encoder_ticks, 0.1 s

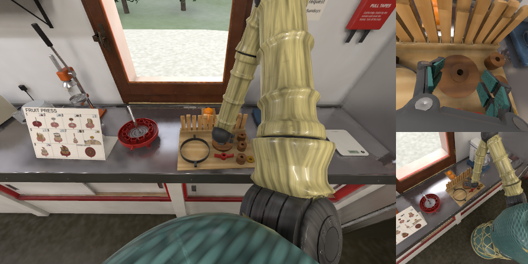R joints 139 35 -19 137 28 52 -10, 486 -563 95, 34 -55 -76, -84 -54 1, 80. Torso joints 772. Base. Head -40 45. Camera 112 -53 753, 54 -45 -71, -64 -77 0
3627,2443,1835,3606,2365,2642,1933,80,772,0,0,2048,1593,2560

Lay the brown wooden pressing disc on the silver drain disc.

3621,2446,1831,3586,2364,2622,1926,68,772,0,0,2048,1594,2560
